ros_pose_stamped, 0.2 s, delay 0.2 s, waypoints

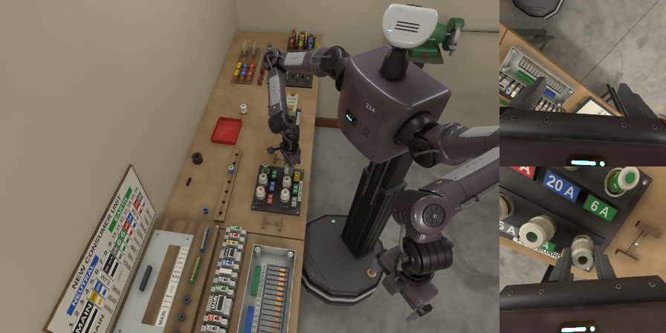R 260 -211 82, 1 0 -100, -6 -100 0, 33. L 404 481 470, 0 0 -100, 0 100 0, 110. Base. Camera 771 594 1249, -24 -59 -77, -90 43 -5
right_pose: {position: {x: 0.2602, y: -0.2109, z: 0.0816}, orientation: {x: 1.000, y: -0.031, z: 0.003, w: 0.000}}
right_gripper: {position: 0.0325}
left_pose: {position: {x: 0.4037, y: 0.4812, z: 0.4701}, orientation: {x: 0.000, y: -1.000, z: 0.001, w: 0.001}}
left_gripper: {position: 0.1100}
base: {forward: 0.0000, left: 0.0000, turn_left: 0.000}

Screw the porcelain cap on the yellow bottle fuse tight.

right_pose: {position: {x: 0.2584, y: -0.2100, z: 0.0817}, orientation: {x: 0.886, y: -0.464, z: 0.000, w: -0.001}}
right_gripper: {position: 0.0014}
left_pose: {position: {x: 0.4041, y: 0.4816, z: 0.4709}, orientation: {x: 0.000, y: -1.000, z: 0.001, w: 0.000}}
base: {forward: -0.0002, left: 0.0002, turn_left: 0.001}
